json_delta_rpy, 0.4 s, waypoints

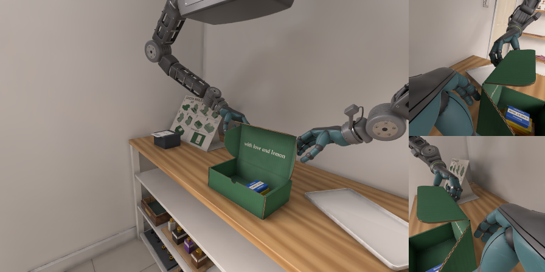R 114 -210 959, -43 49 -76, 70 71 6, 62, tips 15 8 124, 21 85 126, 4 86 125, -13 86 121. L 118 48 958, -44 -47 -77, -67 74 -7, 63, tips 15 -8 124, 24 -86 126, 6 -86 125, -10 -41 66. Base. Camera -508 -445 1185, 65 71 -29, 74 -67 3

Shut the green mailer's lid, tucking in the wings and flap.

{"right": {"position": {"x": -2.1, "y": 13.7, "z": -0.2}, "rotation": {"roll": -0.1, "pitch": -0.4, "yaw": -0.2}, "grip": 0.65, "thumb": {"thumb_x": 0.1, "thumb_y": -0.1, "thumb_z": 0.7}, "index": {"index_x": -0.1, "index_y": -0.1, "index_z": -0.1}, "middle": {"middle_x": 0.0, "middle_y": -0.2, "middle_z": 0.0}, "ring": {"ring_x": 0.2, "ring_y": 1.1, "ring_z": 0.6}}, "left": {"position": {"x": -2.1, "y": -14.5, "z": -0.1}, "rotation": {"roll": 0.2, "pitch": -0.8, "yaw": 0.4}, "grip": 0.67, "thumb": {"thumb_x": 0.1, "thumb_y": -0.3, "thumb_z": -0.1}, "index": {"index_x": -0.5, "index_y": 0.6, "index_z": -0.1}, "middle": {"middle_x": -0.1, "middle_y": -0.8, "middle_z": 0.0}, "ring": {"ring_x": 0.0, "ring_y": 0.0, "ring_z": -0.4}}, "base": {"forward": -0.1, "left": 0.4, "turn_left": 0.0}}
